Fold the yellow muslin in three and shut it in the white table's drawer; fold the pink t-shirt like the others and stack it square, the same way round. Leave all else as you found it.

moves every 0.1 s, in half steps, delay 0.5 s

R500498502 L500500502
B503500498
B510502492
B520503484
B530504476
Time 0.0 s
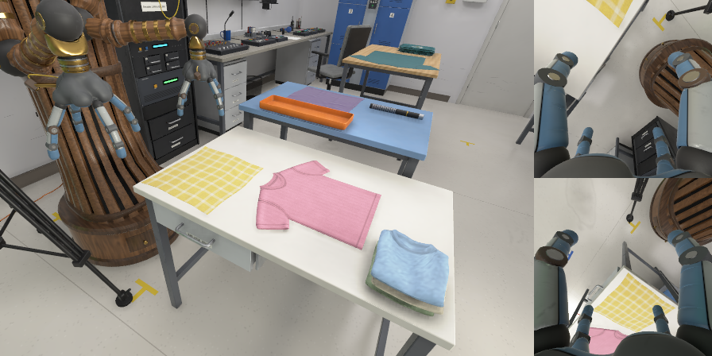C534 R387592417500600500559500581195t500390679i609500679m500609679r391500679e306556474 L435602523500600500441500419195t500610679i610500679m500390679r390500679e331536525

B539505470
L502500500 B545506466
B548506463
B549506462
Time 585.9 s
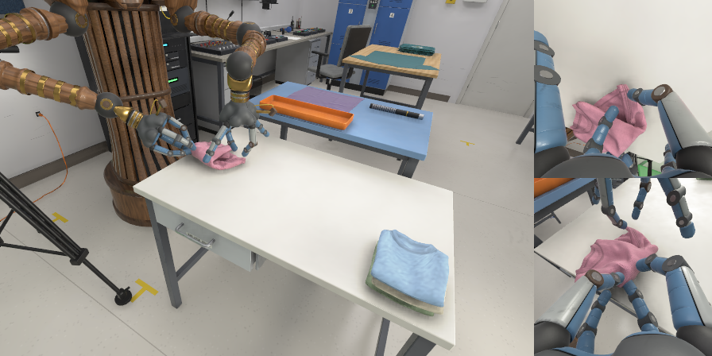C534 R434622467585553507464567435000t500490678i545500679m502510678r452500679e277548454 L480619463500600500575500434030t500525679i643500660m500475679r354500658e479541568

L498516500
L498516502
L498516502
L500516500
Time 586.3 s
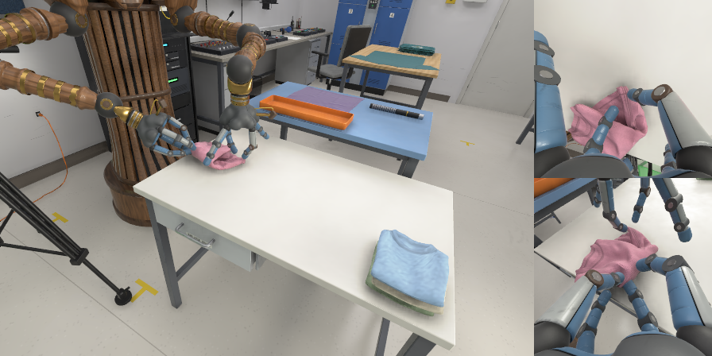C534 R434622467585553507464567435000t500490678i545500679m502510678r452500679e277548454 L480622463500600500575500434030t500525679i643500660m500475679r354500658e479542568

L498512500
L498506500
hold
hold
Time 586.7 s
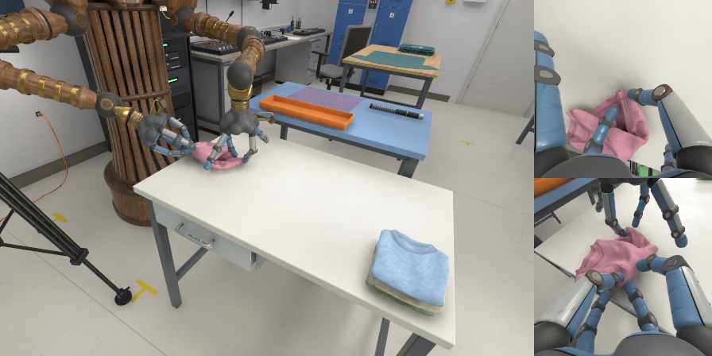C534 R434622467585553507464567435000t500490678i545500679m502510678r452500679e277548454 L480626463500600500575500434030t500525679i643500660m500475679r354500658e478545567

Lt500497500i503500498m500502501
Lt500495500m500504501
Lt500495500m500504500
L498500502t500495500m500505500
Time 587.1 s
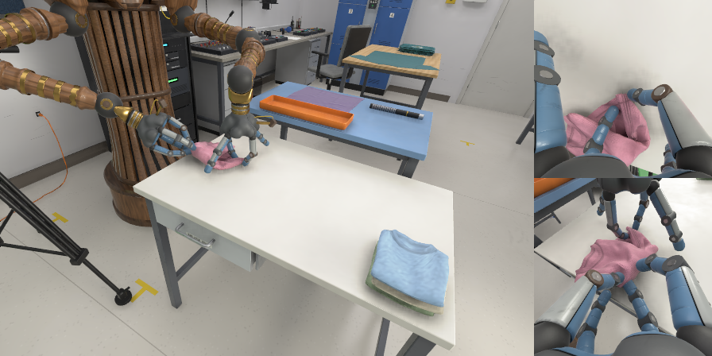C534 R434622467585553507464567435000t500490678i545500679m502510678r452500679e277548454 L480629463500600500575500434030t500525679i643500660m500475678r354500658e478547567

Lt500495500m500505500
Lt500495500m500504500
Lt500495500m500504500
Lt500495500m500504500
Lt500495500m500504501
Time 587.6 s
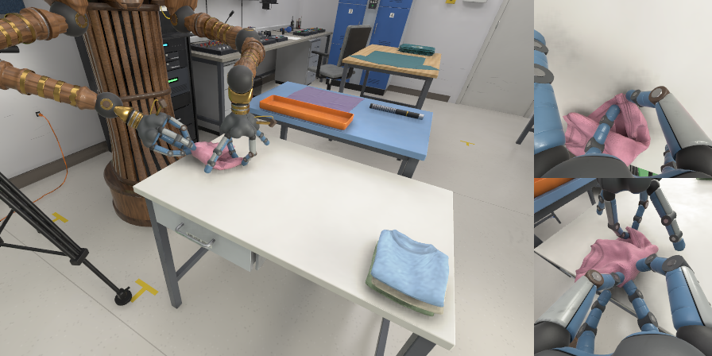C534 R434622467585553507464567435000t500490678i545500679m502510678r452500679e277548454 L480629463500600500575500434022t500520679i645500658m500479679r354500658e478547567

Lt500495500m500504501
Lt500494499m500504500
Lt500493499m500506500
Lt500492500m500501499
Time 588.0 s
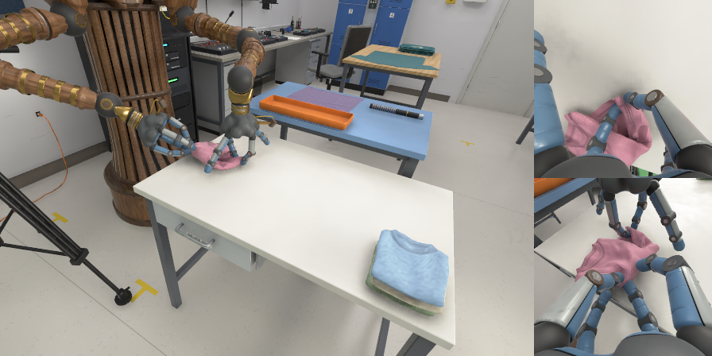C534 R434622467585553507464567435000t500490678i545500679m502510678r452500679e277548454 L480629463500600500575500434010t500514679i646500657m500484678r354500658e478547567

Lt500487493i497500503m500516491r502500502
Lt500476484i493500506m500531479r507500506
Lt500470476i492500506m500542468r508500506
Lt500469478i492500506m500540470r508500506
